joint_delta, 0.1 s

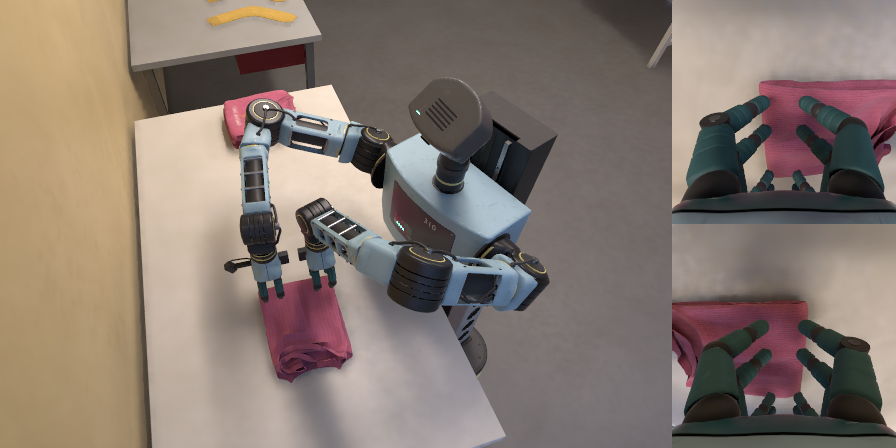R joints 110 46 -107 111 -77 79 -7, 444 -145 59, 2 7 -100, -36 -93 -7, 29, tips 19 -23 131, 19 23 131, -19 22 131, -19 -22 131. L joints 124 -8 -109 95 -57 71 160, 326 -99 59, 1 7 -100, 36 93 7, 29, tips 19 23 131, 19 -22 131, -19 -22 131, -19 22 131. Torso joints 557. Base. Camera 654 431 1057, -36 -51 -78, -81 58 0

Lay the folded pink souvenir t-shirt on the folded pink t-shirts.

R511532478523496494488499t500500500i500500500m500500500r500500500 L493465503472500497508501t500500500i500499500m500500500r500500500 B500500500
